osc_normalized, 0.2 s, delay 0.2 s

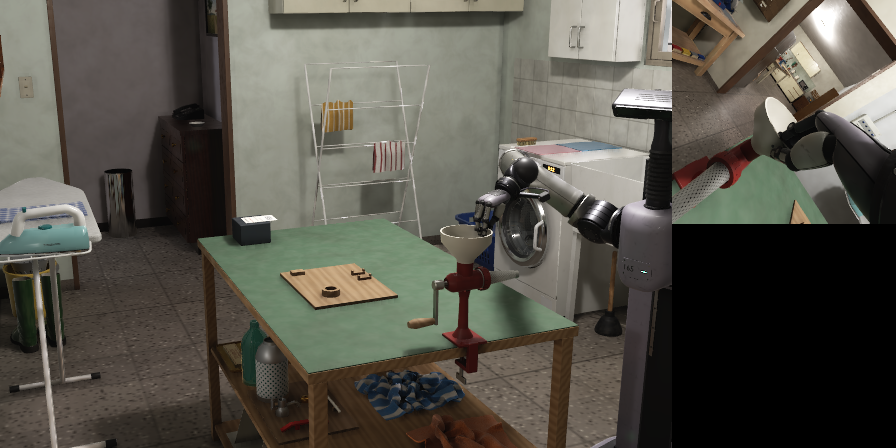R 559 -152 263, 36 -1 -93, 93 1 36, 0, tips 13 36 104, 20 45 105, 5 45 105, -8 36 47. Base. Camera 1986 1110 784, -59 -77 -26, -79 61 -1

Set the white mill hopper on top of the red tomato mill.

[0.001, -0.001, -0.005, 0.000, 0.000, 0.000, 0.93, 0.000, -0.018, 0.003, 0.002, 0.017, 0.002, 0.003, 0.017, 0.002, 0.000, 0.000, 0.000, 0.000, 0.000, 0.000]
